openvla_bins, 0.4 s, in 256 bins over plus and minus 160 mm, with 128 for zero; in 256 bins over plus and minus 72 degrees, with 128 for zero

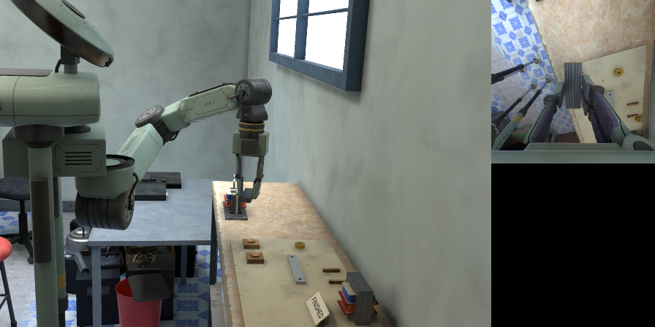R 7 65 1393, -5 97 22, 98 9 -17, 28. Base. Camera 531, 5 -97 -23

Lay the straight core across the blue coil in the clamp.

120 101 197 128 119 126 40 128 128 128
